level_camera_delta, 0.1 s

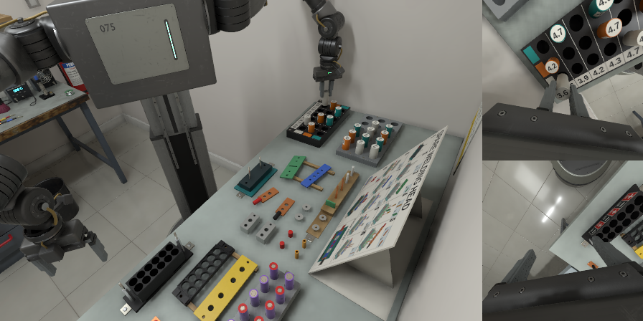R -459 570 353, 0 100 0, 97 0 25, 110. L 304 614 1133, 0 100 0, -99 0 -11, 25. Base. Camera 713, -7 64 76, 99 12 0

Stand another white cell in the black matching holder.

R499500500 L500502500500500500475 B500500500
